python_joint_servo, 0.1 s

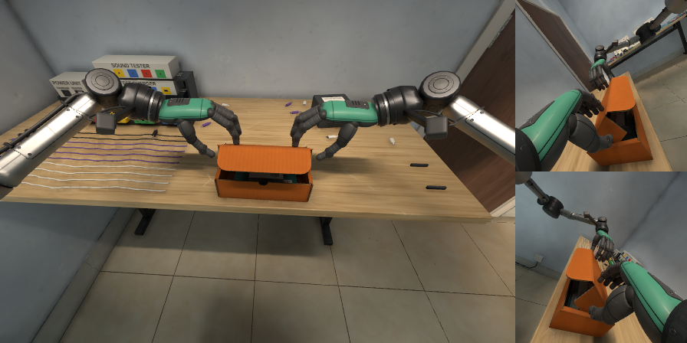R joints 71 56 -51 98 123 -60 -49, 539 -112 924, 1 47 -88, 23 86 46, 49, tips 15 16 124, 21 79 126, 4 81 125, -13 81 122, -28 83 109. L joints 70 47 -46 93 118 -64 -49, 547 79 924, 0 -48 -88, -16 87 -47, 50, tips 15 -15 125, 20 -80 125, 4 -80 126, -13 -81 122, -27 -83 109. Torso joints 155. Base. Head 0 31. Camera 195 0 1196, 71 0 -71, 0 -100 0
right.servo_j([1.247, 0.978, -0.884, 1.706, 2.151, -1.041, -0.854])
right.gripper.move(0.049)
right.move_thumb(0.015, 0.016, 0.124)
right.move_index(0.021, 0.079, 0.126)
right.move_middle(0.004, 0.081, 0.125)
right.move_ring(-0.013, 0.081, 0.122)
right.move_little(-0.028, 0.083, 0.109)
left.servo_j([1.219, 0.819, -0.809, 1.628, 2.059, -1.122, -0.859])
left.gripper.move(0.050)
left.move_thumb(0.015, -0.015, 0.125)
left.move_index(0.020, -0.080, 0.125)
left.move_middle(0.004, -0.080, 0.126)
left.move_ring(-0.013, -0.081, 0.122)
left.move_little(-0.027, -0.083, 0.109)
torso.move(0.155)
base.move(0.000, 0.000, 0.000)
head.move(0.002, 0.541)

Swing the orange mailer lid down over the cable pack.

right.servo_j([1.259, 0.997, -0.923, 1.753, 2.078, -1.055, -0.806])
right.gripper.move(0.051)
right.move_thumb(0.015, 0.014, 0.124)
right.move_index(0.022, 0.078, 0.125)
left.servo_j([1.232, 0.842, -0.856, 1.672, 2.002, -1.136, -0.821])
left.move_thumb(0.015, -0.014, 0.125)
left.move_index(0.021, -0.077, 0.125)
left.move_middle(0.004, -0.081, 0.125)
left.move_ring(-0.012, -0.081, 0.121)
